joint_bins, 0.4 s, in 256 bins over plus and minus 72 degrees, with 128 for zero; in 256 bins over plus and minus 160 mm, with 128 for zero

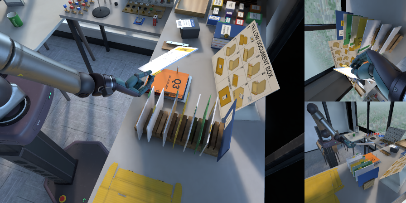R joints 28 31 39 132 -11 -39 130, 548 137 330, 71 69 13, 44 -30 -85, 0, tips 14 39 124, 25 52 124, 5 54 124, -10 41 58, -20 38 54. Torso joints 890. Base. Camera 589 -329 882, -4 54 -84, 100 5 -2

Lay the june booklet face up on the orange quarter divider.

94 134 125 120 185 123 121 0 128 128 128 128 128 128 128 128 128 128 128 128 128 128 128 128 128 128 128
